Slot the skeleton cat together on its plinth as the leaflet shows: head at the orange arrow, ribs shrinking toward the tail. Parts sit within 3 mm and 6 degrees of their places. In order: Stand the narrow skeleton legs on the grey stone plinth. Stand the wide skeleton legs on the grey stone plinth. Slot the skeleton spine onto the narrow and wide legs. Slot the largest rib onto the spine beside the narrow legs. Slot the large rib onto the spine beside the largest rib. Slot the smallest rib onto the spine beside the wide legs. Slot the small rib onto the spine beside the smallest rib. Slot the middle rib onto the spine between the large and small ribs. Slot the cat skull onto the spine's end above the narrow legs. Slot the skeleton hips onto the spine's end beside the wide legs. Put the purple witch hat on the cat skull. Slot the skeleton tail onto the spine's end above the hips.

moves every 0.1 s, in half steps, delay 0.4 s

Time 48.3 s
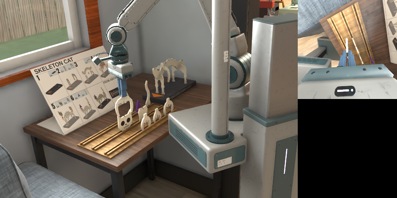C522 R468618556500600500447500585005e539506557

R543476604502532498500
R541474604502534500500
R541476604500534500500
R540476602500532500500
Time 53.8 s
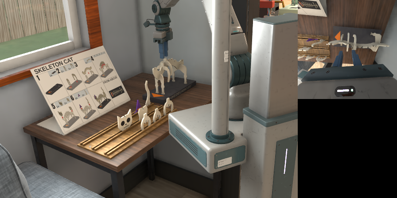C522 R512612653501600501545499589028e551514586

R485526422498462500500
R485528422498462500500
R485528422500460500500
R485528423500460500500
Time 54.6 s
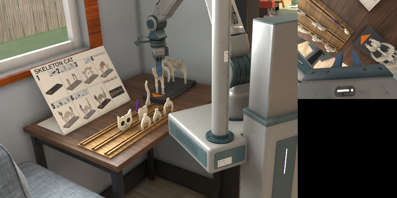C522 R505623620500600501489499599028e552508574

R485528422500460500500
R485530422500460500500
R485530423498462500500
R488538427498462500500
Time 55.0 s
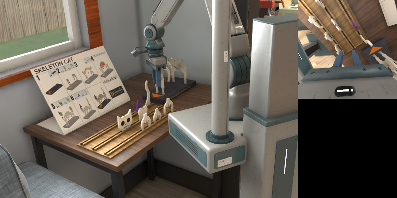C522 R501629604500600500461500592028e550507571

R489548433500464500500
R490554449500470500500
R494554469498478500500
R498546488498488500500
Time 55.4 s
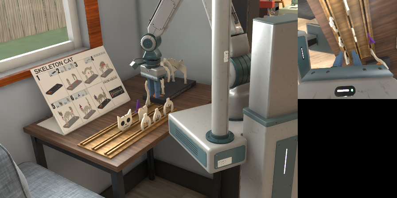C522 R497636588500600500437500577028e547507569

R501536496
R502522500
R500514500
R500506502
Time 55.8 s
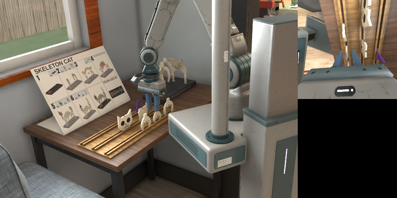C522 R495647579501600500422501563028e538511572

hold
hold
hold
R502500500500500500490
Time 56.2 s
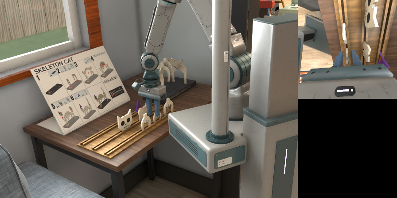C522 R495652579501600499422501562028e533514574

R506500499500500500472
hold
hold
hold
R502496500
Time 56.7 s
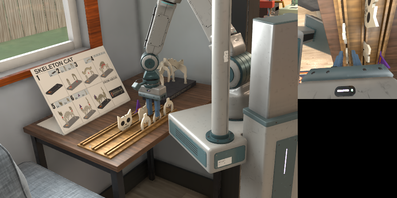C522 R496652579501600500422501562018e533514574

R502478500
R500454502
R502430512500510500500
R505418527500520502500
R512420551500528500500
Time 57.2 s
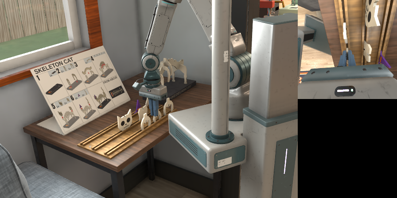C522 R496652579500600500422500563006e533514574

R516430570500534500500
R519444584500536500500
R519454588500538500500
R522462589500538500500
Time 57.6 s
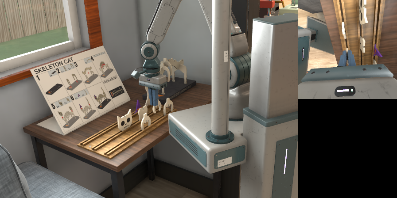C522 R497638581500600500427500568006e545507568

R522466591500538500500
R522468591502538500500
R520468592502536500500
R522468589500536500500
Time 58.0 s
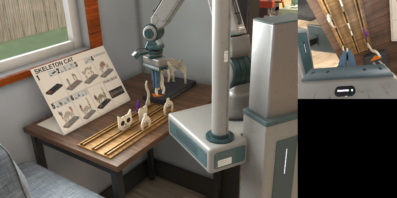C522 R501626597500600500446500584006e553504565

R522468591500538500500
R522466591502538500500
R522466589502538500500
R522468589500536500500
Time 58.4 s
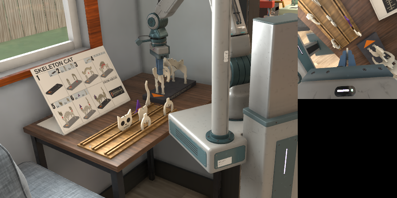C522 R505619614500600500468500595006e556505569

R522468591500536500500
R522468591500538500500
R522468589502538500500
R522470591502538500500
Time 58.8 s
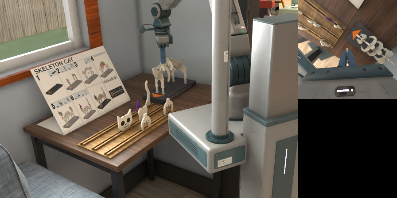C522 R510612633500600501495499600006e556507575

R522472591500536500500
R522482593500536500500
R522496589502536500500
R518526572502534500500
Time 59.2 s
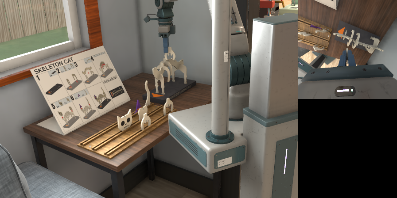C522 R516604654500600501526499597006e556511584

R514552552500528500500
R507562527500516500500
R502558510502506500500
R500544498
